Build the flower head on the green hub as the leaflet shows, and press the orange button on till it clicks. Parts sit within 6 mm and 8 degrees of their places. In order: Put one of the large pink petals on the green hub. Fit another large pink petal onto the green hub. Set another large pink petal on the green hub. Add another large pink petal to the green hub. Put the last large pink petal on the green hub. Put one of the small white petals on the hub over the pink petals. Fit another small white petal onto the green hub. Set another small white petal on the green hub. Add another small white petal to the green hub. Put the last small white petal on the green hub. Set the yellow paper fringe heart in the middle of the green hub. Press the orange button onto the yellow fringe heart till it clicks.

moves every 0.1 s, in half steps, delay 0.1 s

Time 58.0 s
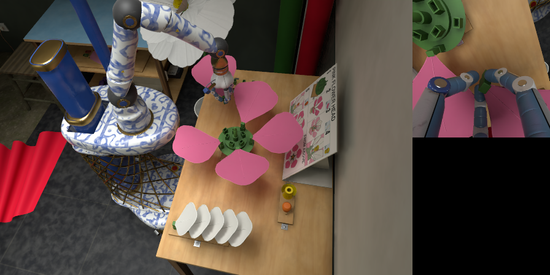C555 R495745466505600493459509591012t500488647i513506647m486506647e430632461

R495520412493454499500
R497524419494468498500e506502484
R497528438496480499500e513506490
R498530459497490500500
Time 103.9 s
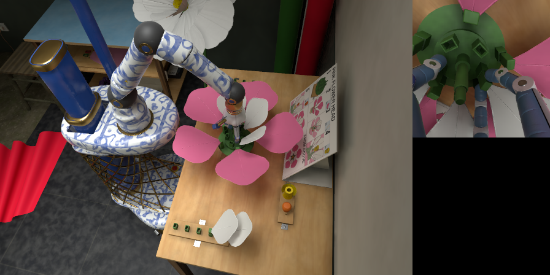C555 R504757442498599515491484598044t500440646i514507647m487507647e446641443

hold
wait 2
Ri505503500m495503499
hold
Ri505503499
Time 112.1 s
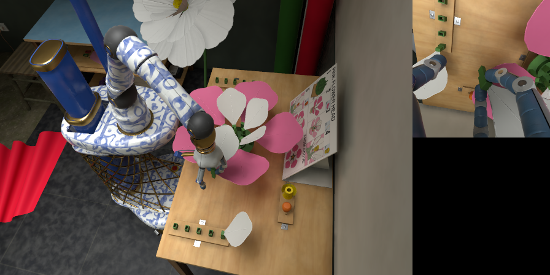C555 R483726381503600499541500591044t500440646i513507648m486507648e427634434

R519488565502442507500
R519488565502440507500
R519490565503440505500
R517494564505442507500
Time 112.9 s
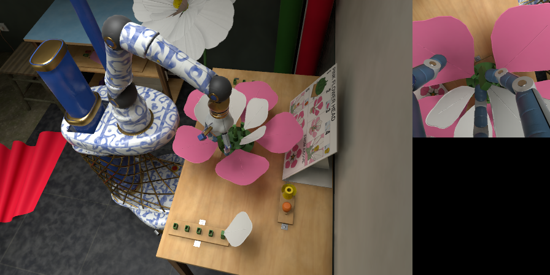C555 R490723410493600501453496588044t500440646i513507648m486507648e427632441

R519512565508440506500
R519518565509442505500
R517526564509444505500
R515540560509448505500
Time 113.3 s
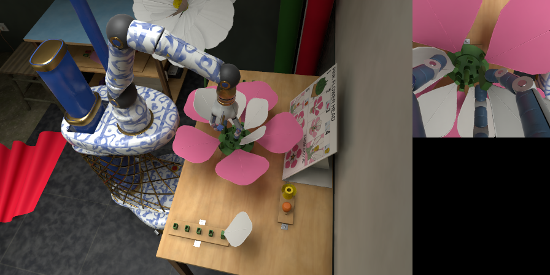C555 R494726424488599502420489559044t500440646i513507648m486507648e430633442

R515552554507454504500e533514504
R511566543507462501500
R509572533506470500500
R504566517504482501500
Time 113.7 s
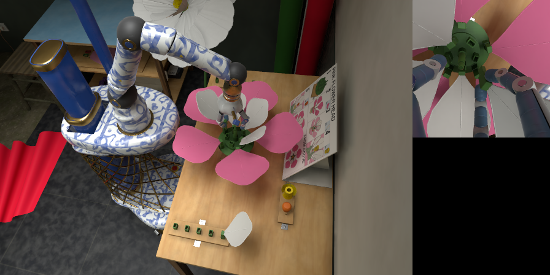C555 R497739435485599503405484529044t500440646i513507648m486507648e438637441

R501554508
R500530503501498498500
R500510500
hold
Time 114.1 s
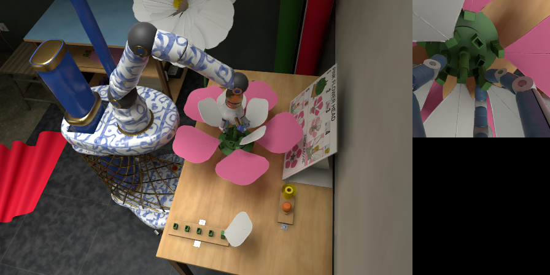C555 R498748437484599504404484522044t500440646i513507648m486507648e442639440

hold
R500498500
hold
R500498500
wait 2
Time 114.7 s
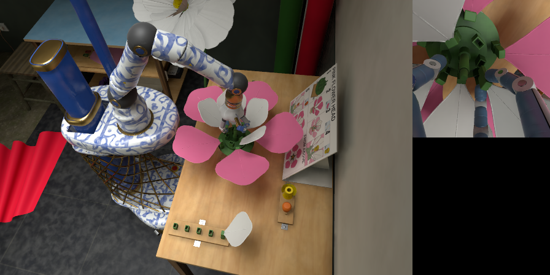C555 R498748437484599504404484523044t500440646i513507648m486507648e442639440

hold
R500502500
R497506500499498502500
R497510500
R499510502500498500500e503504490
R499510502e502504486
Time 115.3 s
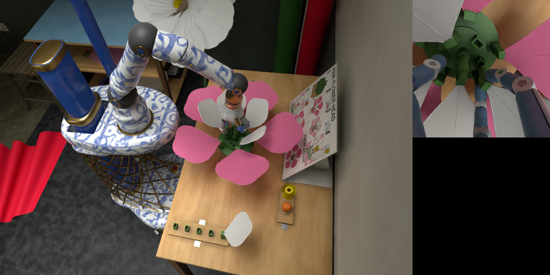C555 R497750437484599503404483522044t500440646i513507648m486507648e443640439

R498510499e503504490
R500512500e504506493
R500512500e505506491
R500510500e503504490
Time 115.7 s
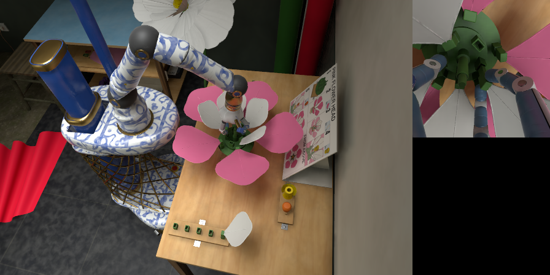C555 R497752437484599503404484521044t500440646i513507648m486507648e444641437

R500510500e505504491
R500510500e504506493
R500510500e504506493
R499512502
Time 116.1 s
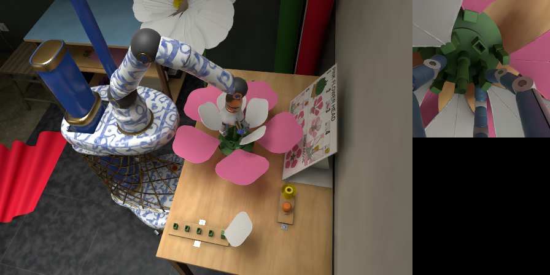C555 R497755437484599503404484521044t500440646i513507648m486507648e444642435

R499512502
R500510500
R500510500
hold
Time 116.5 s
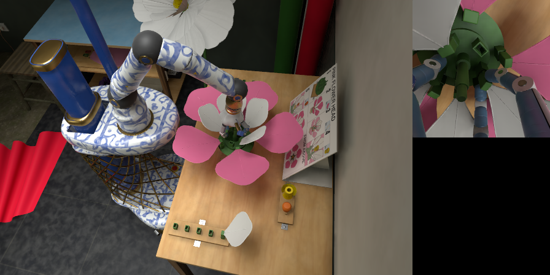C555 R497757437484599503404484521044t500440646i513507647m486507648e446643435

R500500500
Rm502500499
Rm504501498
Rm506501497
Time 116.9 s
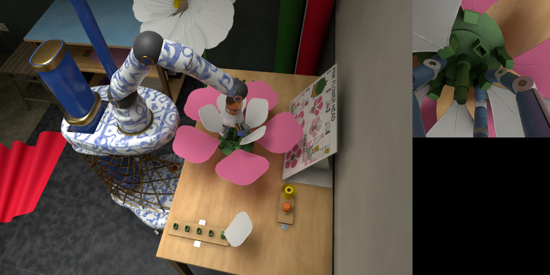C555 R497757437484599503404484521044t500440646i513507647m485507648e446643435

R499500502i491499496m509500496
Ri493499497m512500495
Ri502502500m506502497
Ri504503499m502505498
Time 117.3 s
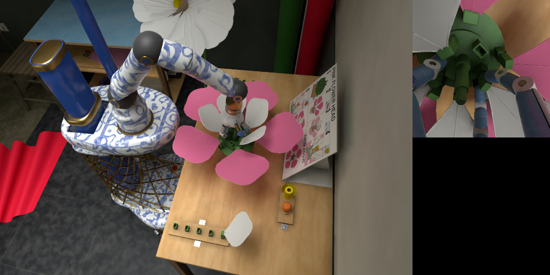C555 R497757437484599503404484521044t500440646i513507647m486507647e446643435

Ri504504499m498506499
Ri503505499m496505500
Ri503505500m492504502
Ri501501501m495499502
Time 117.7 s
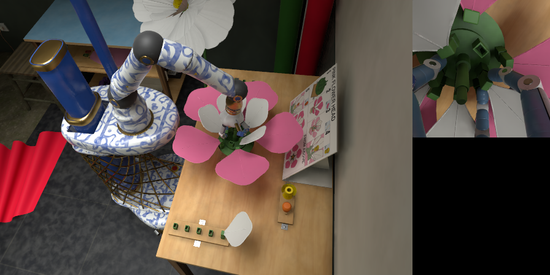C555 R497757437484599503404484521051t500440646i518511646m484512646e446643435

Ri499498501m496496502
Rm499491501
Rm500490500
Rm502490499
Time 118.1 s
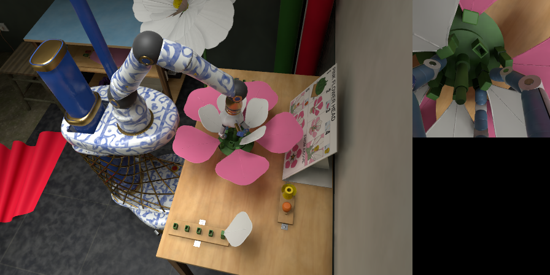C555 R497757437484599503404484521052t500440646i518511647m481508648e445643434

Rm503495499
Rm503502499
Rm502509499
Rm500510500
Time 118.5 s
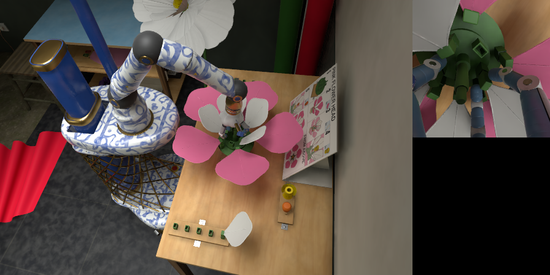C555 R497757437484599503404484521048t500440646i517510647m484503647e446643435

Rm498506500
R506490500i501500500
R514476496m498500500
R514456496
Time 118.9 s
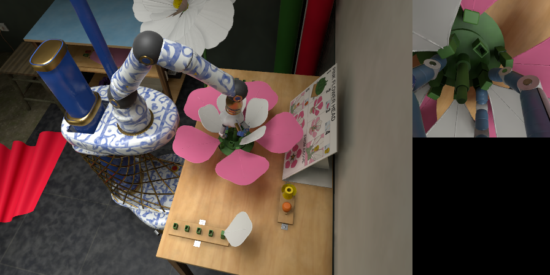C555 R498756437484599503404484521051t500440646i518510647m483511646e445643435

R508436496
R496426492497504497500
R490426484497512495500
R483436473496520492500
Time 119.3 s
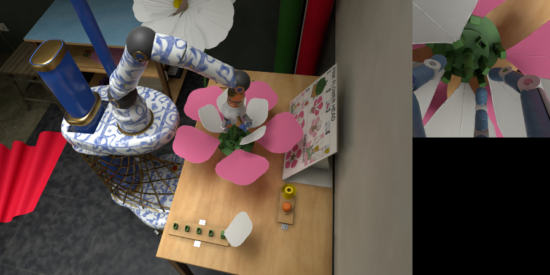C555 R499742435486599502404486524051t500440646i518510647m482511646e437637438

R478448464495526491500
R469462453493534489500
R462474442493544486500
R460486438493552484500
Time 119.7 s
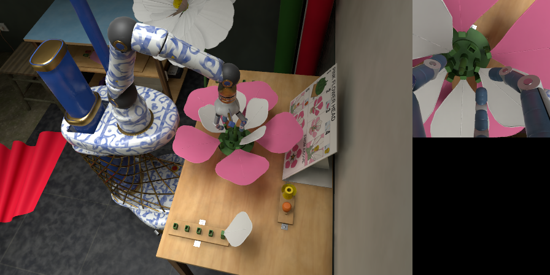C555 R493732426494600500411495546051t500440646i518510647m482510646e425631441

R461496441494556482500
R464502444494556485500
R465506442496558486500
R469508440497558487500
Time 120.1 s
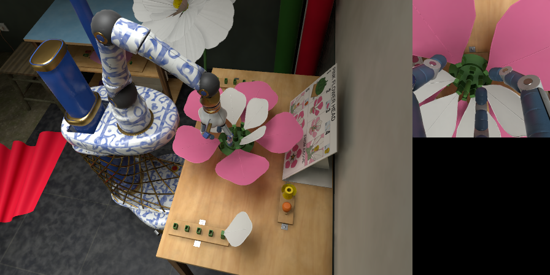C555 R486731413506600496438507578052t500440646i518510647m482510646e417629444

R470508439499558489500
R473510438501558490500
R476510435499558492500
R481510435501558493500
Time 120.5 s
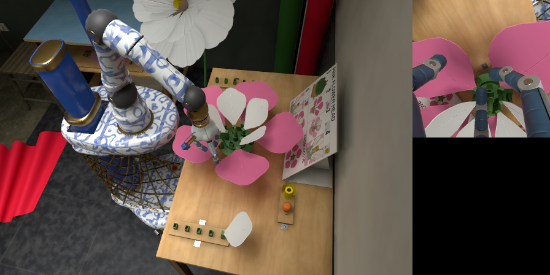C555 R480733400512599492479510597052t500440646i518510647m482510646e415629443

R484510435502558494500
R488508433504558495500
R491510433504560495500
R497510432504560495500
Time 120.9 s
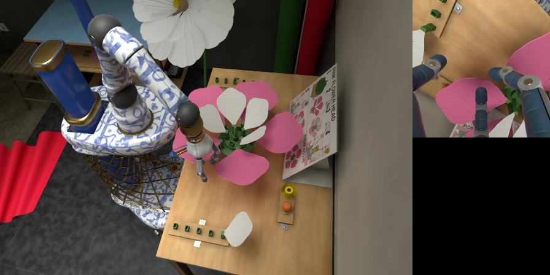C555 R476735385512599489524508597052t500440646i518510647m482510646e419631436

R500508432505558494500
R502508432505558494500
R507510433505558494500
R508514434505558494500
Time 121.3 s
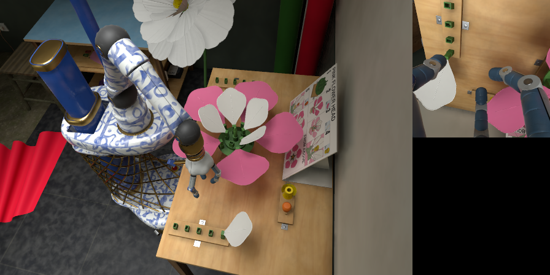C555 R477737370511599489564502577052t500440646i518510647m482510646e425635428

R508516434507558495500
R509524437508558494500
R510532441509558492500
R508542447509558492500
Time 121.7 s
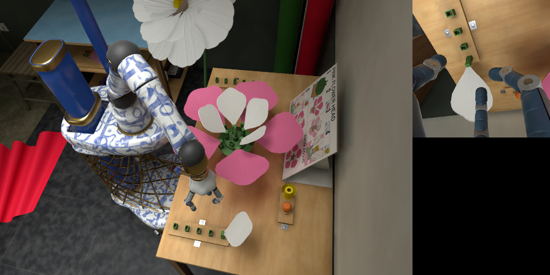C555 R479742356510599491591495541052t500440646i518510647m482510646e433643418

R507552451511558491500
R505566457509558489500
R504584461509554489500
R502590473508542491500
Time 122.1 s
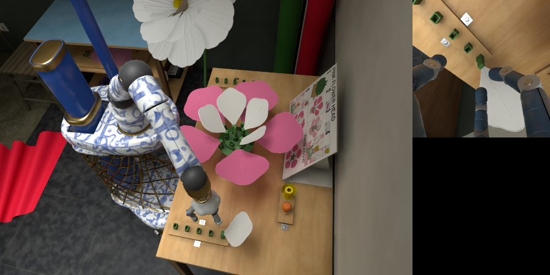C555 R481755346513599495599487498052t500440646i518510647m482510646e439653408

R501590483506530492500
R502572491504516495500
R507548498
R514528499498502499500
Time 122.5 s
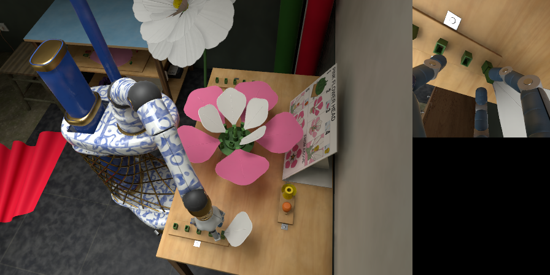C555 R481772342516599497596484478052t500440646i518510647m482510646e442662401

R522518495
R518512497
hold
hold
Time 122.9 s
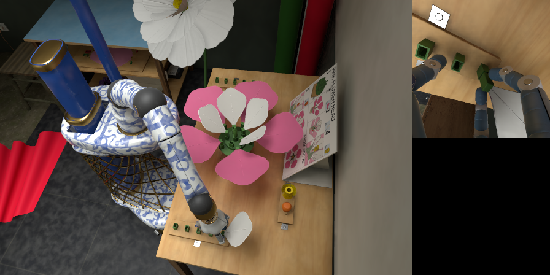C555 R485776341516599496596483477052t500440646i518510647m482510646e444665400

R498498499
R500498497501498498500
hold
R500500500500500500500
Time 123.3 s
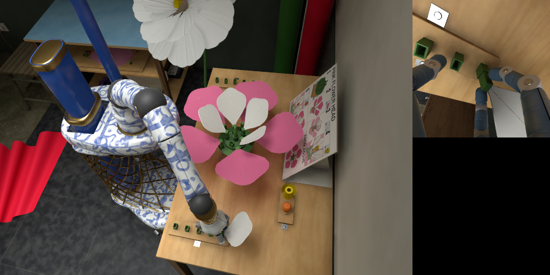C555 R485776341517598497596482478052t500440646i518510647m482510646e443665400

R500500500
hold
Ri494497500m505497501
hold
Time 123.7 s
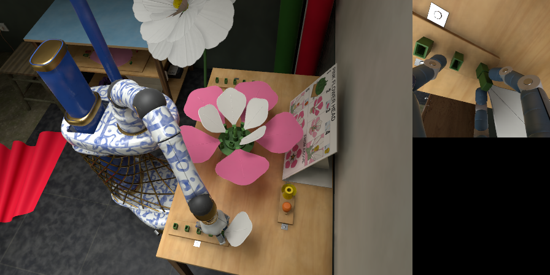C555 R485776341517598496596483478051t500440646i517510647m483510647e443665400

Rm505497500
Ri496498499m505497499
Ri494497497m507496497
Ri491497496m509496496
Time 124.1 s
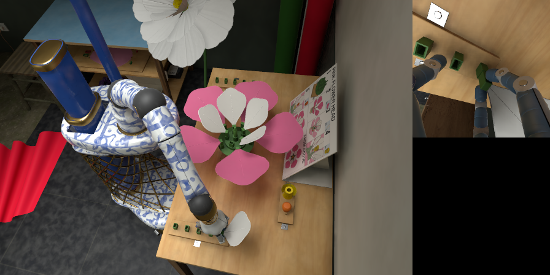C555 R485776341517598496596483478045t500440646i514507648m486507648e443665400

Ri489496495m510496495
Ri489498495m511497495
Ri488499495m512498495
Ri487500495m513499495
hold
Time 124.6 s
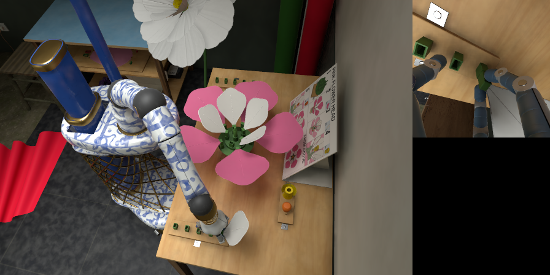C555 R485776341517598496596483478044t500440646i513506647m486507647e443665400

hold
R500484500
R500466500
R500448500
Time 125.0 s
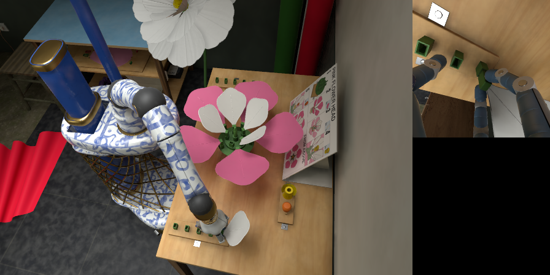C555 R485772341517598496596482478044t500440646i513507647m486507647e443663401

R502434501500502500500
R502416504500508500500
R501402511502514501500
R504400524503526503500
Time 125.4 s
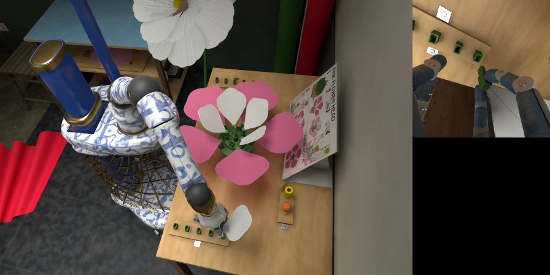C555 R485755342517598495595483472044t500440646i513507647m486507647e440655407

R507404535505538504500
R511416546505544504500
R512428557505548504500
R515440570503552503500
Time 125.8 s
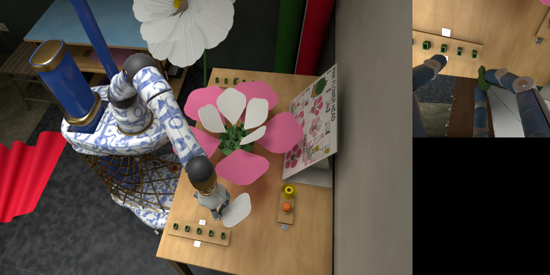C555 R487736352512599494581486443044t500440646i513507647m486507647e439645420

R516450581502554504500
R516462587502556504500
R518474594502556504500
R518484596500556503500
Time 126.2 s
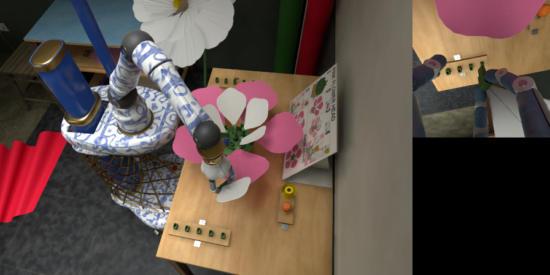C555 R490728371507599491552489415044t500440646i513507647m486507647e438638436

R519492599500558503500
R519500599500558500500
R519504599499556502500
R519508599497556500500
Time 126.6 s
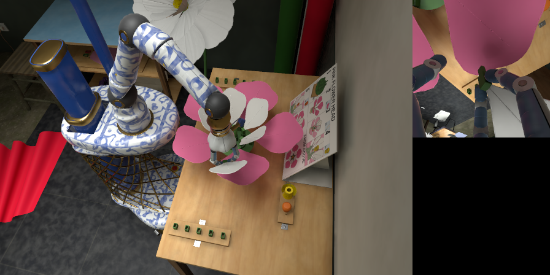C555 R494727393501599489512489401044t500440646i513507647m486507647e436635448

R519514599497558500500
R518518596497558500500
R517524595496554499500e514506548
R515534588496546499500
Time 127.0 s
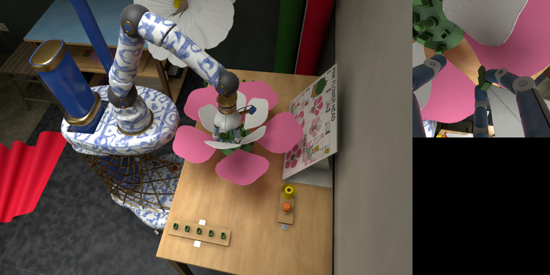C555 R497731414495599486470485406044t500440646i513507647m486507647e437635458

R515542578497536500500
R512548560498526499500
R508552543498516499500
R504552527500508500500
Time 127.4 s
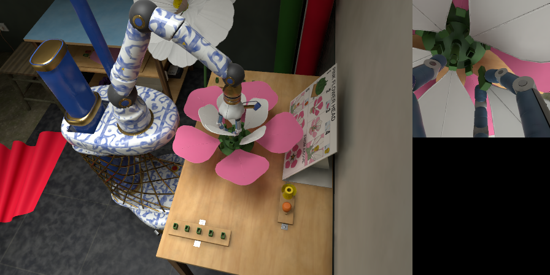C555 R500742428492599485451483415044t500440646i513507647m486507647e442638466

R501546514500504500500
R500526506
R500506500
hold
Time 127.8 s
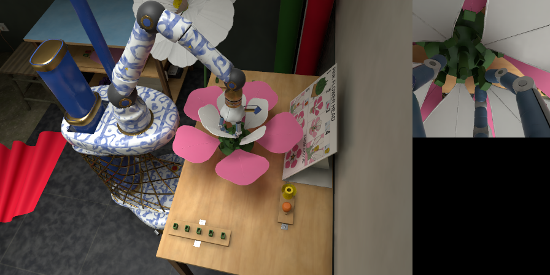C555 R500748430491599485449483415044t500440646i513507647m486507647e445640467

hold
R500500500
R500504500
R500508500501500498500
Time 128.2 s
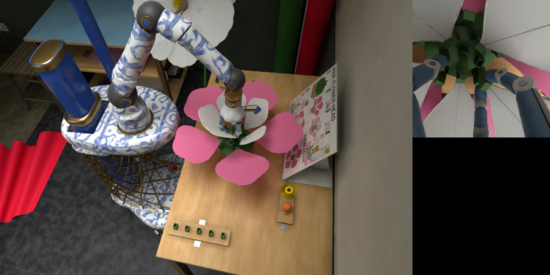C555 R500748430491599485449483415044t500440646i513507647m486507647e445640467

R500510500
R498512499
R500512500
R500510500
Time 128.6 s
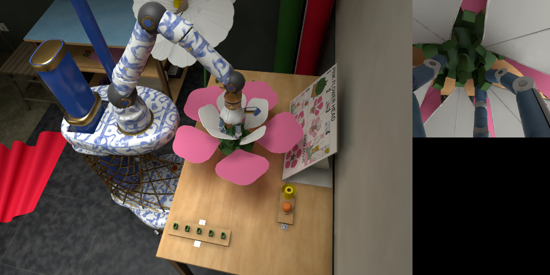C555 R500751429492599486449484415044t500440646i513507647m486507647e447641467

R500510500
R498512499
R500512500
R500510500
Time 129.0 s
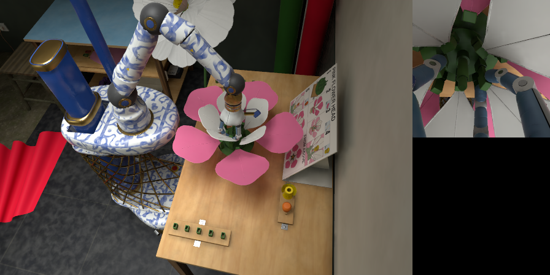C555 R500754429492599486449484415044t500440646i513507647m486507647e448642467

R500510500
R500512500
R500512500
R500510500
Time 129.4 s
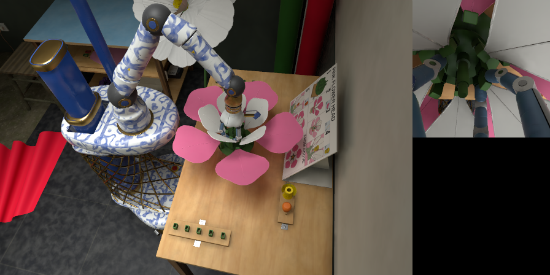C555 R500756429492599486449484415044t500440646i513507647m486507647e449643467

R500510500
R500510500
hold
R500500500
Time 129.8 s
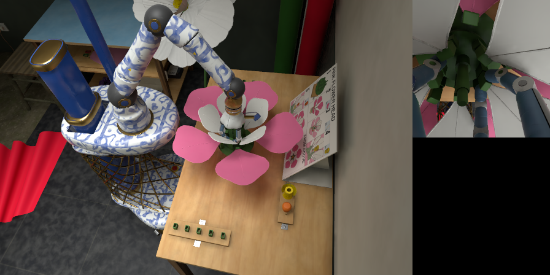C555 R500758429492599486449484415044t500440646i513507647m486507647e450644467

hold
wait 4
Ri492500497m508499497
Ri505503499m495503500
hold
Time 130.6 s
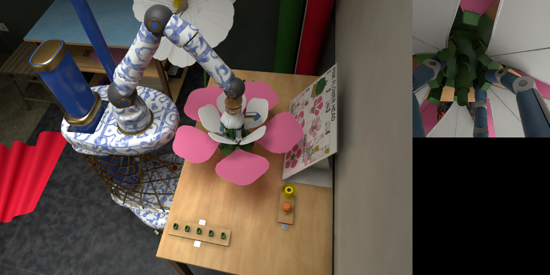C555 R500758429492599486449484415045t500440646i514508647m486507647e450644467

Rm495503499
Ri504503500m497502500
Ri502501501m499501500
Ri500500501m500500501
Rm501499501
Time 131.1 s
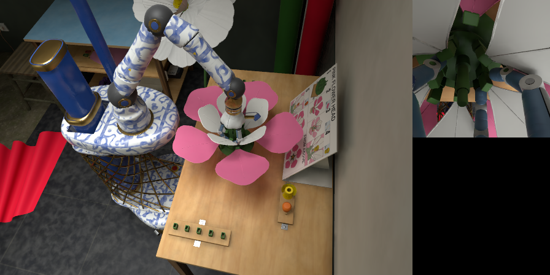C555 R500758429492599486449484415051t500440646i518510647m482510647e450644467

Ri499499501m502498501
hold
Rm501500500
Ri500500499m499501499
hold
R500498500m498501499
R505488507
R507478514m499501500
